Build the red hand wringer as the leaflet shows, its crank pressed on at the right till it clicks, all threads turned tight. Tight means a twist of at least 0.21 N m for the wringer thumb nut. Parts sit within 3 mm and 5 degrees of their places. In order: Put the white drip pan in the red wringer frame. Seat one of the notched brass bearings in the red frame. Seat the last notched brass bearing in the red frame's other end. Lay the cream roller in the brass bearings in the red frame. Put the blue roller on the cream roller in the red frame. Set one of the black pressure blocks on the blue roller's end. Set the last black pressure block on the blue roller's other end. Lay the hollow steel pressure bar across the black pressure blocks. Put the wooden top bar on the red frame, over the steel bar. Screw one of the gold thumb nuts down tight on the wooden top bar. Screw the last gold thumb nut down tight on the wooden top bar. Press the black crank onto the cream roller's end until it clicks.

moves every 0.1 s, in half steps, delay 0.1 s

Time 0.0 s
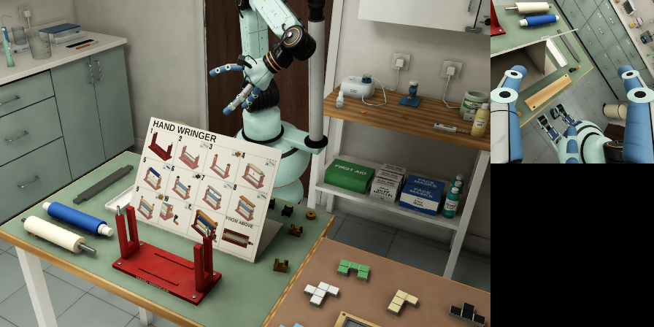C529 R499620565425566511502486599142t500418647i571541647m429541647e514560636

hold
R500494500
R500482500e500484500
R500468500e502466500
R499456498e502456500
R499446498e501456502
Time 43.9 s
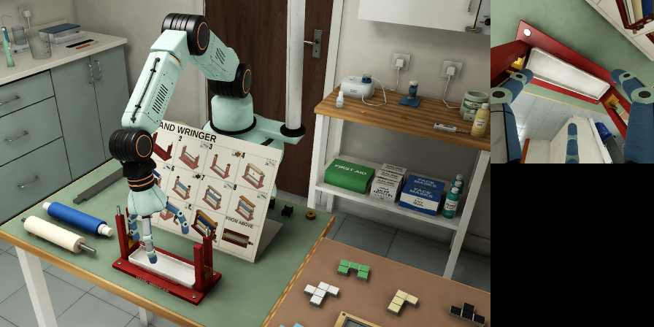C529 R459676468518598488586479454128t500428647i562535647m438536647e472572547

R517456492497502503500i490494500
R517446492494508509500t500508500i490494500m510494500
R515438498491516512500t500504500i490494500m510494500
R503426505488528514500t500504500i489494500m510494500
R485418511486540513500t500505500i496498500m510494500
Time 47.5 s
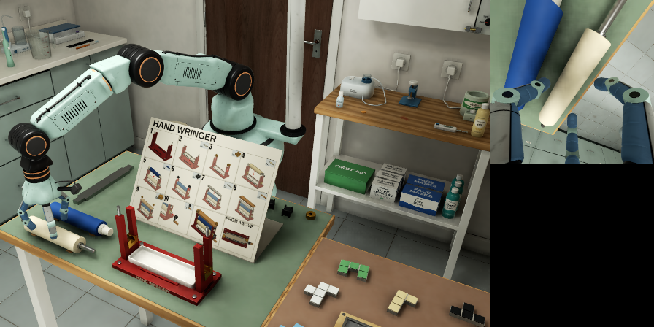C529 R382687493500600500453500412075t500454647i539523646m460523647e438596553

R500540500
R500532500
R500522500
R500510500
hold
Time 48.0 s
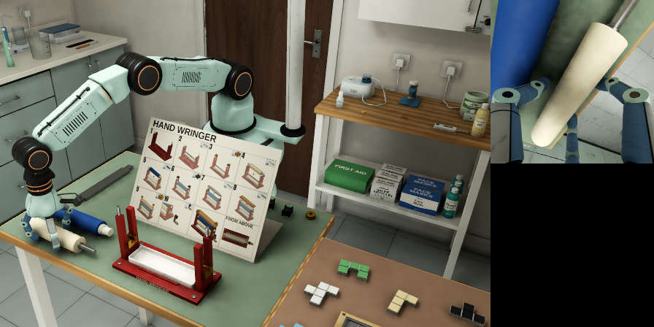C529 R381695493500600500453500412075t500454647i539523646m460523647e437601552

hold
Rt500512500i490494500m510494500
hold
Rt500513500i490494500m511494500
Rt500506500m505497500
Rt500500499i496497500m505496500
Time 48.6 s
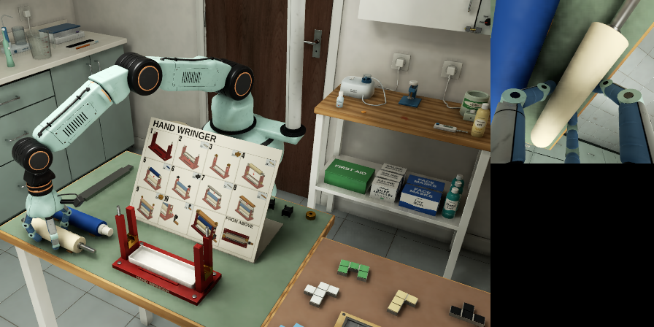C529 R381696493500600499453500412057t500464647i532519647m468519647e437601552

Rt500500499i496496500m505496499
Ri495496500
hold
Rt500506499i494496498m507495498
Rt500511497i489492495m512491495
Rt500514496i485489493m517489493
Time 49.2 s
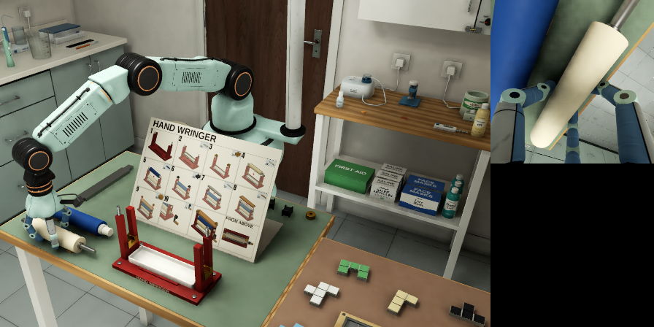C529 R381696493500600499453500412052t500464647i528518647m472518647e437601552

Ri486490494
R500492500t500514496i488490495
R500480500
R500468500
R500462500
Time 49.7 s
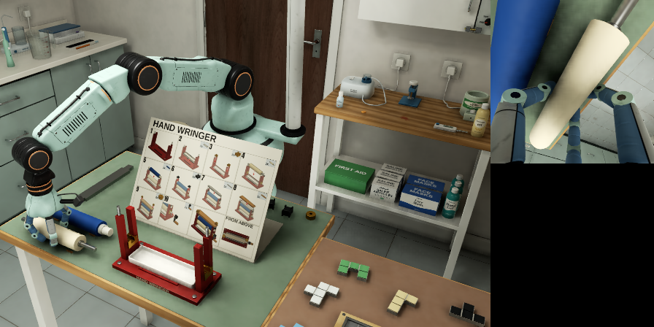C529 R381695493500600499453500412041t500465647i520516644m481516645e437600552

R500460500
R501466502
R500476502
R500484500
hold
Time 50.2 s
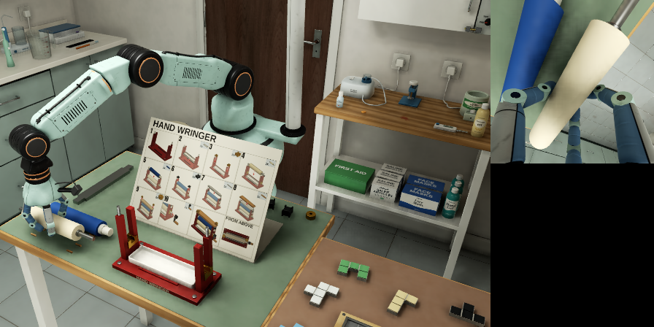C529 R381686494500600499453499412040t500465647i519516644m481516645e438596554

hold
hold
R507488496498500501500
R516476487493502502500
R530458472488502507500
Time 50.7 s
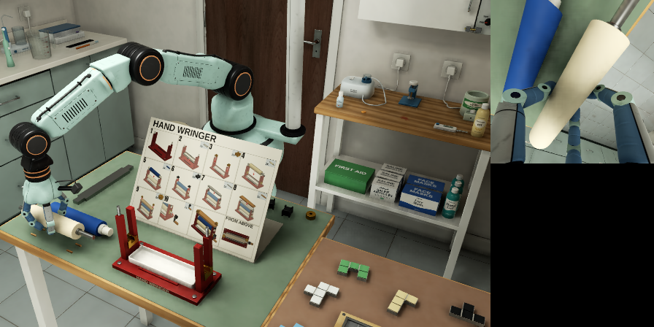C529 R382684493499600498453498412040t500465647i519516644m481516645e439594554

R545446462483504510500
R554434456478504513500
R561432455476504513500
R563432456476504513500
R565432456476504513500
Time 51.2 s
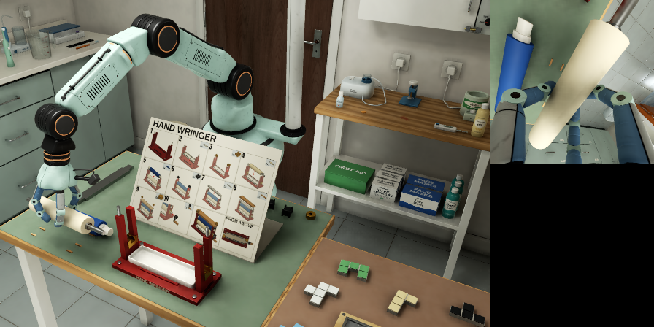C529 R396669481488597479451476416040t500465647i519515644m482516644e450576556

R566430459476504513500
R567430465479502511500
R573428473481498510500
R577432482484496506500
R582440488493494502500
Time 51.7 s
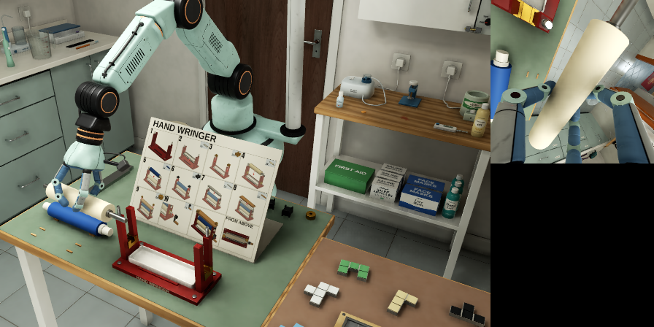C529 R414651471478589460454454424039t500465647i518515644m482515644e466559563

R587452489500492500500
R593466484506492500500
R598480481511494499500
R598496479511498497500
R598508481511500497500
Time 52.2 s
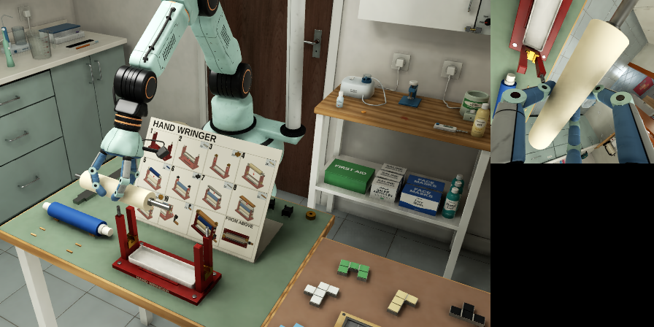C529 R440641466479590461458456420039t500465647i518515644m482515644e477552567

R588522485513502497500
R577530488514502495500
R555534493510502494500
R535532499506500493500
R518524501503500495500
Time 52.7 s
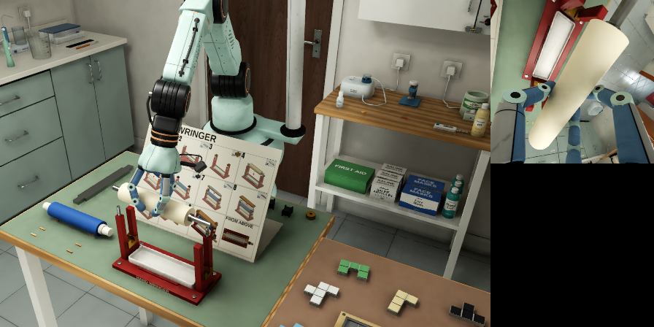C529 R460649463482594471455466417039t500465647i518515644m482515644e484555560

R508518500503500495500
R502510500501500496500
R500504502
R500500502
hold
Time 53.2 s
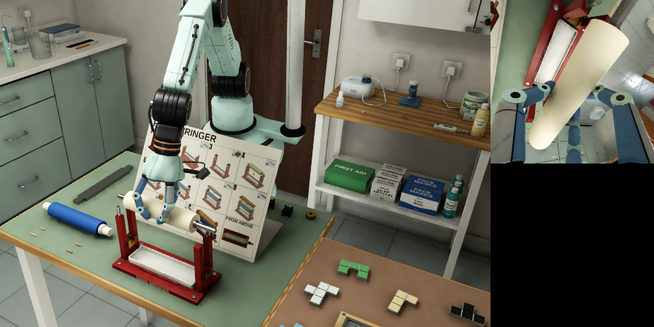C529 R462654463485595472454468417039t500465647i518515644m482515644e484557558

hold
hold
R501508502
R501524502
R500542500
R500552500
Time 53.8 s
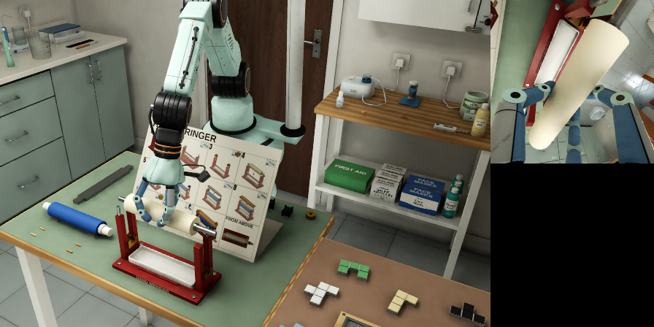C529 R462657463485595472454469417039t500465647i518515644m482515644e484558557

R500558500
R500556502
R501558502
R501558502
R502548500
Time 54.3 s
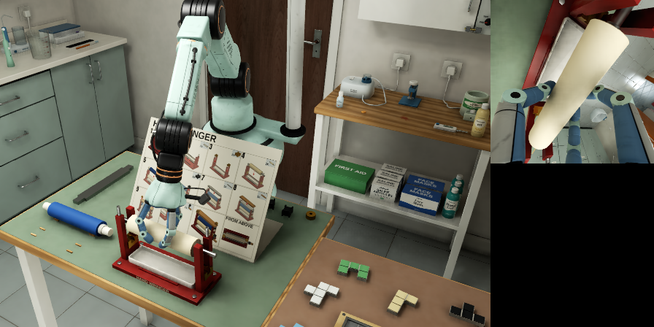C529 R462673463485595472454469417039t500465647i518515644m482515644e483564551

R500538500
R500526502
R500518502
R502514500
R502512500
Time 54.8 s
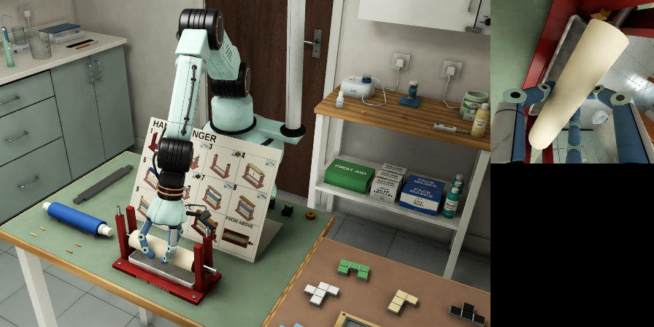C529 R462684463485595472454468417039t500465647i518515644m482515644e482569547

R500506502
hold
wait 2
R502496500
hold
R502496500
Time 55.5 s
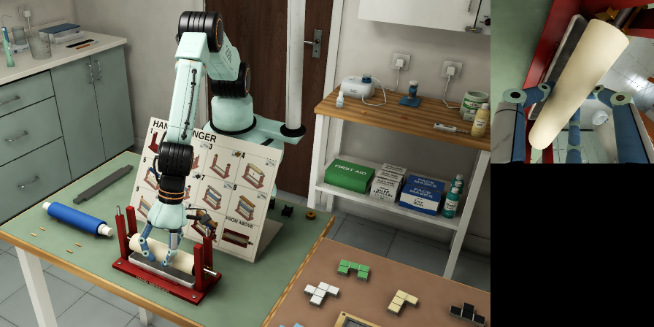C529 R462686463485595472454468417039t500465647i518515644m482515644e482570546

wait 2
R500498500i494493497m506492497
Rt500509497i500496499m501496499
Rt500500499i510502502m490502502
R501498502t500493500i518507503m482507503
Rt500493500i519507502m481507502
Rt500493500i514505501m485505501
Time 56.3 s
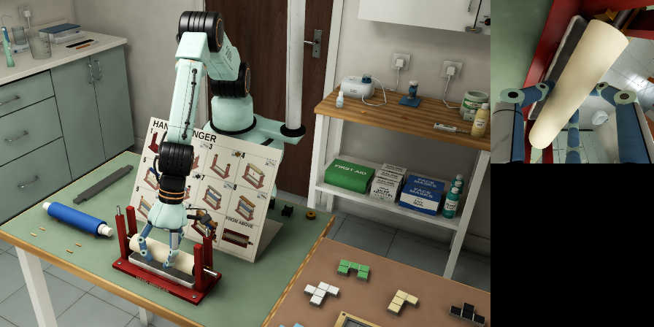C529 R462686463485595472454468417056t500461647i529519646m471519646e482570546

Rt500497500i506502500m494502500
Ri501500500m498500500
R500498500t500501500
R501486504
R504470509
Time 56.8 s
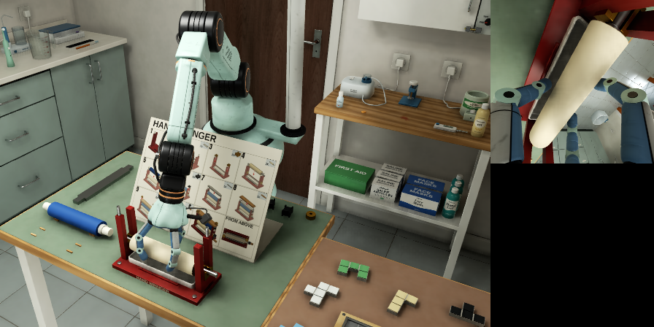C529 R462685463485595472454469417071t500456647i538522647m462522647e482570546

R509454513
R511442515t500497500i502501500m498501500
R509440523497498503500
R503440530492496506500
R491434545492492508500
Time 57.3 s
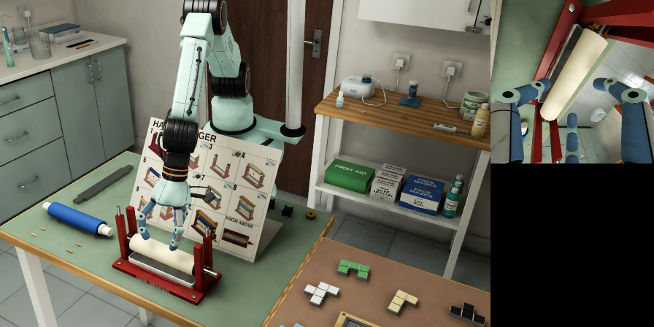C529 R464671468484594470456466417074t500455647i539522647m461522647e484561553

R475428560494488509500i501501500
R456436569496488509500
R443448570496490507500
R431466567497494503500
R420480562
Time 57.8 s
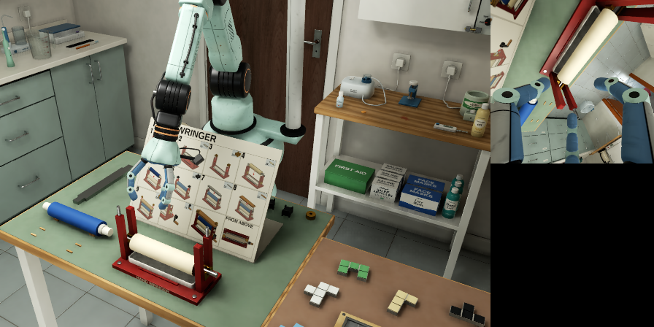C529 R453655485480591463467458416075t500454647i540523647m461523647e484546573

R413492559
R410504554501504502500
R409518549505506503500
R410526545508508502500
R411534542510510501500
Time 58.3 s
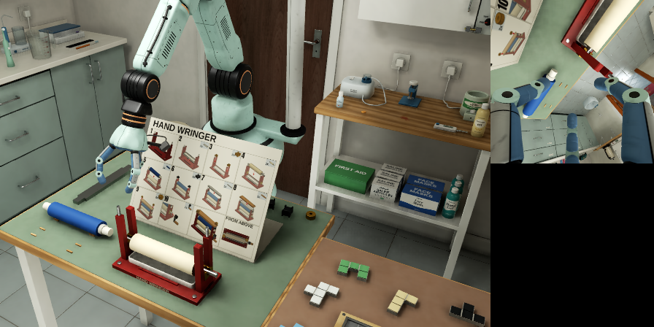C529 R429655500478591465465459416076t500454647i540523647m461523647e477544581

R410542537513510499500
R412550531516510494500
R413556527517508490500
R418556523517506488500
R427552519514504485500
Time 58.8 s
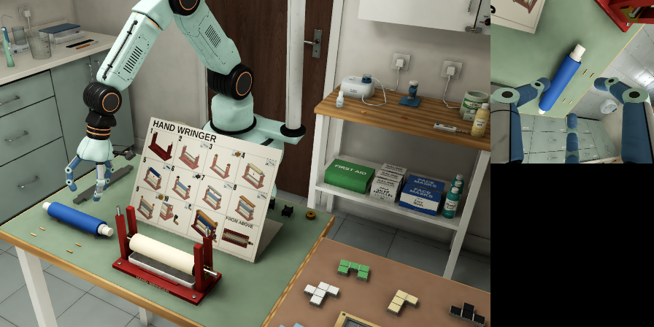C529 R405669510482596479456473414076t500454647i540523647m461523647e463552574

R443544514510500484500
R456534510507500487500
R470524505506500493500
R481516501505500495500
R489510501
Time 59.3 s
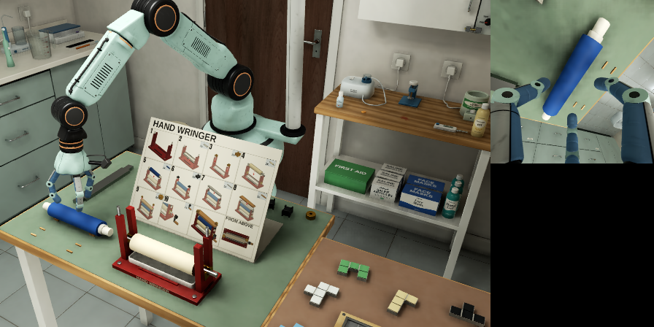C529 R393678513493599487454486413076t500454647i540523647m461523647e449565568

R494506500502500500500
hold
hold
hold
R500512498
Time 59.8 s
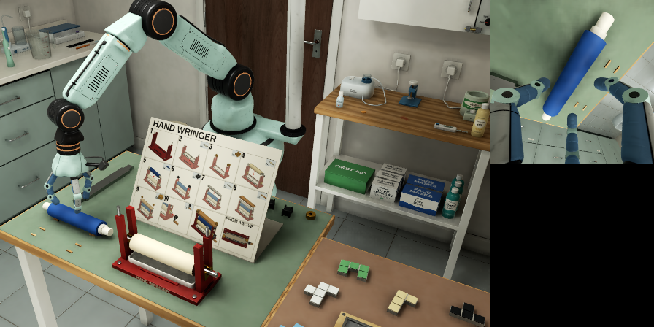C529 R392680513494599489453487412076t500454647i540523647m461523647e447567567

R499526498
R497538495
R495542495
R497544495
R497542495
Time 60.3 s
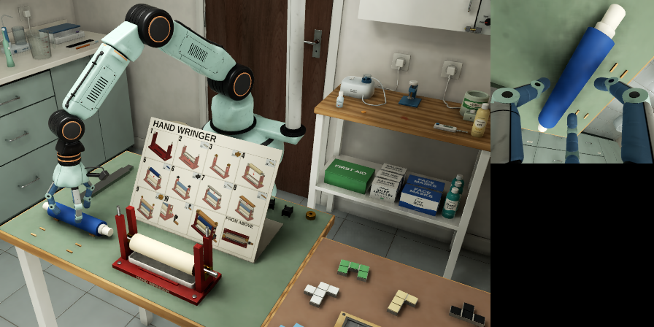C529 R391688512494599489453487412076t500454647i540523647m461523647e445571565

R499534496
R499524498
R498512500
hold
hold
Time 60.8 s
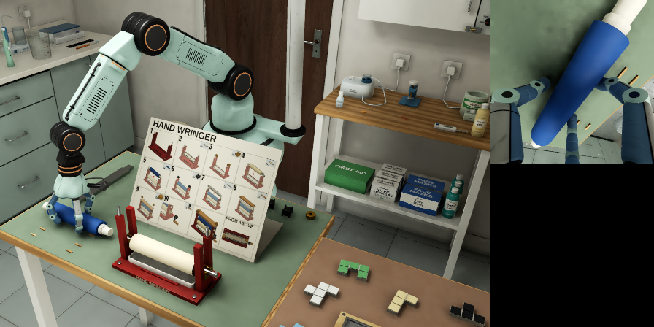C529 R390695511494599489453487412076t500454647i540523647m461523647e443576562

R502500500t500512500i490494500m510494500
hold
Rt500512500i490494500m511494500
R500500500t500502499i497498499m503498499
Rt500506498i493495498m507495498
Rt500511496i487492495m512492495
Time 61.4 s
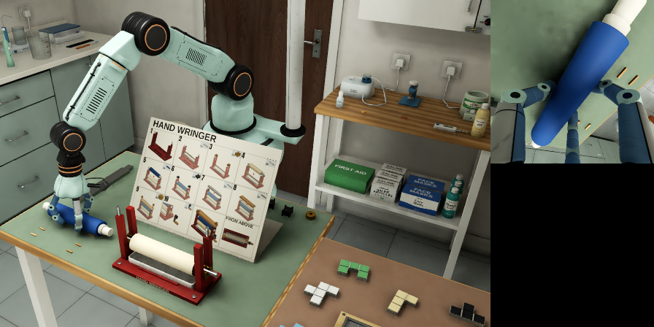C529 R391695511494599489453487412057t500464647i532519647m469519647e443576562

Rt500513497i485490495m515490495
Rt500514496i486490495m514490495
R500492500
R500482500
R500470500
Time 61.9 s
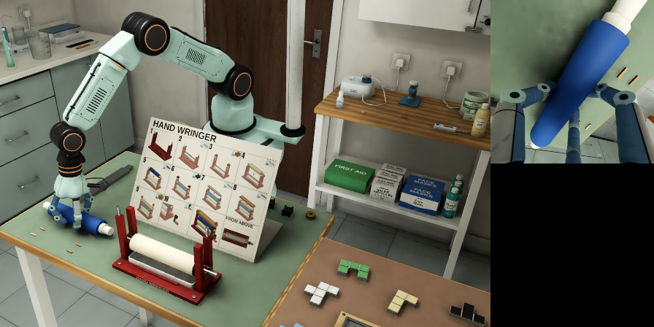C529 R391695511494599489453487412045t500465646i522517645m478517645e443576563

R500462500
R500460500
R500468502
R500478502
R500486500
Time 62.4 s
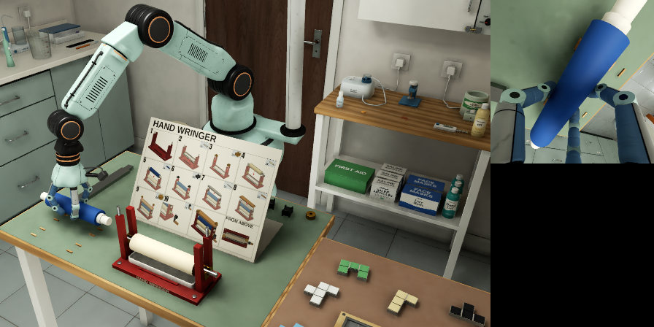C529 R390686511494599489453487412045t500465646i522517645m478517645e445572565

hold
hold
R500496500
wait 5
R500498502
hold
hold
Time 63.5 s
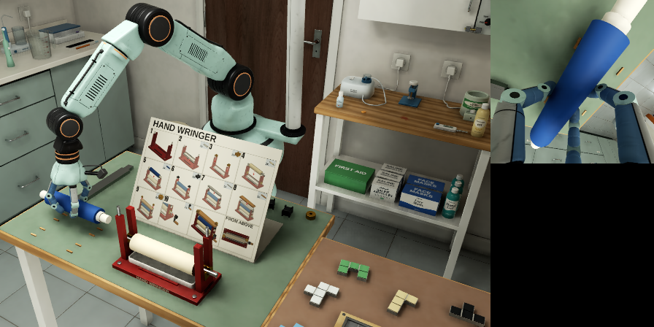C529 R390685511494599489453487412045t500465646i522517645m478517645e445571565

hold
R510488501498500501500
R520474501495500505500
R541456500488496507500
R561442497483492510500
R574434492483492510500
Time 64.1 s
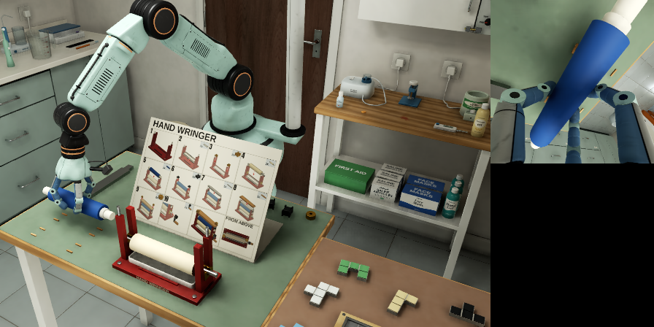C529 R395680511491598484455481413044t500465646i522517645m478517645e450565568

R580436485483492508500
R580438479485490509500
R579440472488490507500
R581442467488494505500
R581444465491496502500
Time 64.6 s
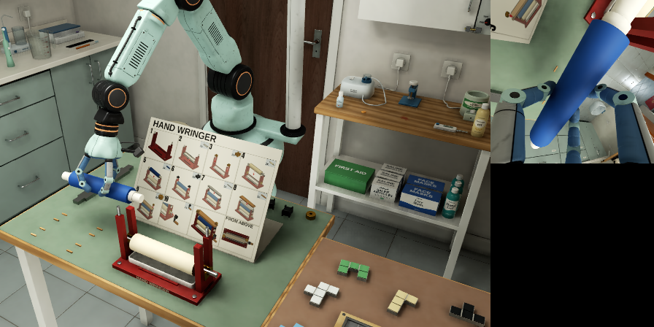C529 R416663506483593468465464414044t500465646i521517644m478517645e468549577

R581446458
R580450452498500500500
R578456443500506498500
R577464439503510495500
R573476430506512493500
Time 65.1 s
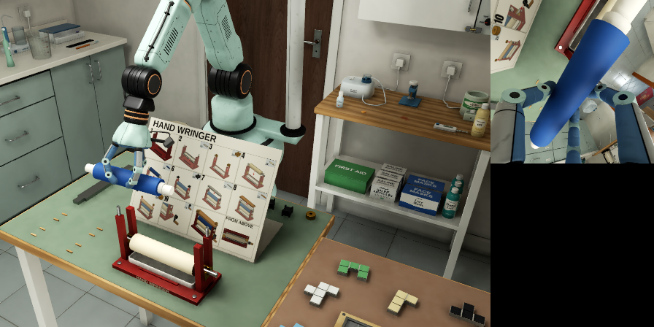C529 R438650493482592464465460415044t500465646i521517644m479517645e479543581

R569488423508512494500
R562502419507510496500
R554512423505508497500
R542514438
R531514452500500498500
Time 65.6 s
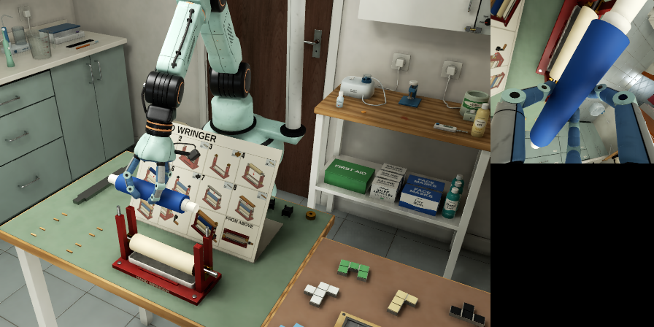C529 R456648473483594472455467417044t500465646i521517644m479517645e484551566

R518510468
R512508478
R507504487500498498500
R504502493
hold
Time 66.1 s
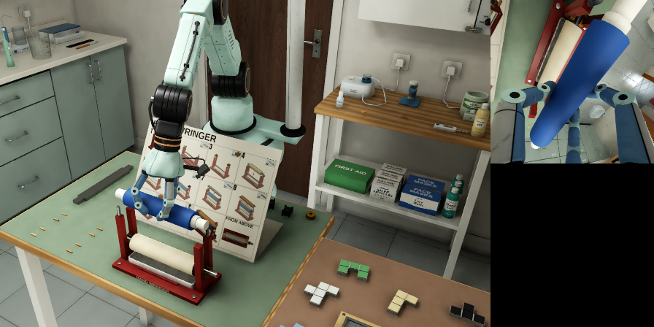C529 R462652464484595473455469417044t500465646i521517644m479517645e485556559

hold
hold
R501512502
R501526502
R501532502
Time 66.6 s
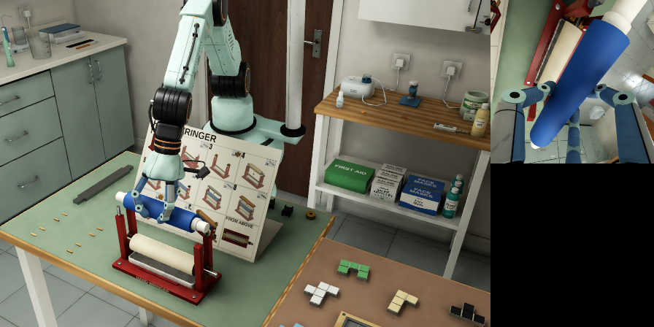C529 R462654464485595473455469416044t500465646i521517644m479517645e484557558

R500532502
R500526502
R502522500
R502526500
R500536502
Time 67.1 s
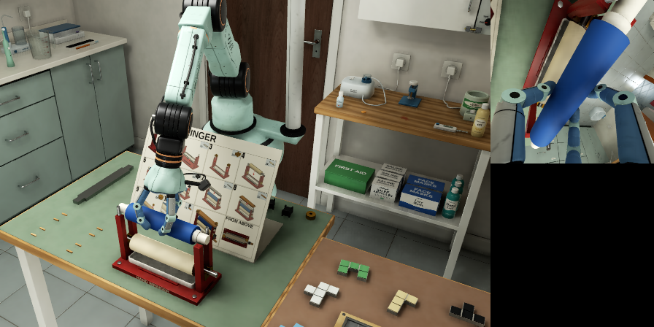C529 R462663464484595473455469416044t500465646i521517644m479517645e484559555

R500544502
R502544500
R502532500
R501520502
R500506502
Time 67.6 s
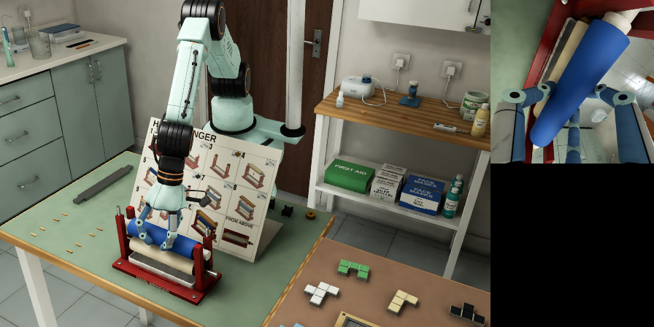C529 R462674464484595473455469416044t500465646i521517644m479517645e483564551

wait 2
R500500500i494493497m506493497
Rt500509498i499496499m501495499
Rt500499499i508501501m492501501
Rt500493500i515505502m485505502
Rt500492500i516505502m484505502
